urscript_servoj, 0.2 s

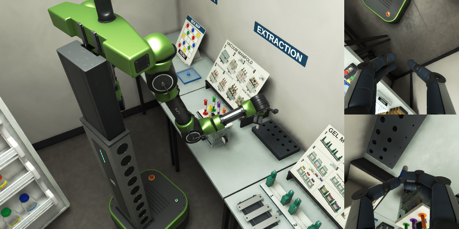R joints 33 12 101 37 -81 132, 548 -428 978, 13 4 -99, -93 -34 -13, 3, tips 0 -10 129, 12 10 130, -12 11 130. L joints 58 -16 128 -28 -95 -125, 202 481 946, 7 -12 -99, -50 86 -14, 22, tips 0 20 146, 12 -19 146, -12 -18 146. Torso joints 713. Base. Camera -482 -950 2148, 45 54 -71, 72 -69 -7
servoj([0.5730, 0.2013, 1.7612, 0.6378, -1.4128, 2.2971]) # right
rq_move(248) # right
set_thumb([0.000, -0.010, 0.129]) # right
set_index([0.012, 0.010, 0.130]) # right
set_middle([-0.012, 0.011, 0.130]) # right
servoj([1.0157, -0.2731, 2.2291, -0.4900, -1.6566, -2.1772]) # left
rq_move(210) # left
set_thumb([0.000, 0.020, 0.146]) # left
set_index([0.012, -0.019, 0.146]) # left
set_middle([-0.012, -0.018, 0.146]) # left
set_torso([0.713])
set_base([0.000, 0.000, 0.0000])

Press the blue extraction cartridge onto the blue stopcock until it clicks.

servoj([0.5749, 0.1189, 1.9675, 0.6724, -1.5711, 2.3156]) # right
rq_move(255) # right
set_thumb([0.000, -0.002, 0.124]) # right
set_index([0.012, 0.004, 0.127]) # right
set_middle([-0.012, 0.005, 0.127]) # right
set_middle([-0.012, -0.019, 0.146]) # left
